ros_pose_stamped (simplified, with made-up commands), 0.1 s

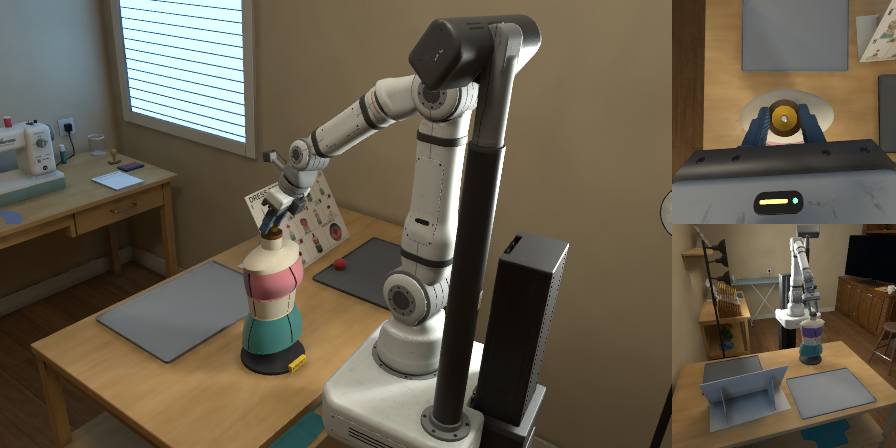R 467 -53 382, 48 0 -88, 0 -100 0, 37. Base. Camera -305 964 977, 46 -78 -42, -86 -52 4
pose: {position: {x: 0.4667, y: -0.0535, z: 0.3820}, orientation: {x: 0.969, y: -0.002, z: 0.248, w: 0.000}}
gripper: {position: 0.0374}
base: {forward: 0.0000, left: 0.0000, turn_left: 0.000}

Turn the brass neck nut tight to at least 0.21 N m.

pose: {position: {x: 0.4671, y: -0.0535, z: 0.3819}, orientation: {x: 0.962, y: 0.116, z: 0.246, w: -0.029}}
base: {forward: -0.0001, left: 0.0000, turn_left: 0.000}
